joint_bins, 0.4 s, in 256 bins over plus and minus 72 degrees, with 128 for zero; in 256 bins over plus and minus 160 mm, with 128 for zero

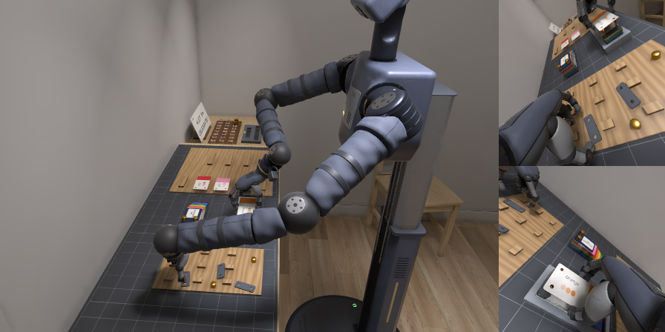R joints 68 14 -108 109 26 -88 109, 431 19 92, 0 0 -100, 100 -5 0, 55, tips 15 12 125, 24 81 125, 6 81 125, -10 41 60, -21 40 54. L joints 52 33 -53 43 97 -72 -90, 599 287 46, 0 0 -100, -13 99 0, 41, tips 15 -8 117, 15 -85 118, 6 -43 74, -10 -40 66, -22 -39 59. Torso joints 875. Base. Camera 390 1066 802, 3 -88 -47, -100 -3 0

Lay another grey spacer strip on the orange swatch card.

128 128 127 127 127 129 129 106 128 128 128 128 128 128 128 128 128 128 128 128 128 128 128 128 122 129 116 128 130 120 109 128 128 128 128 128 128 128 128 128 128 128 128 128 128 128 128 128 128 128
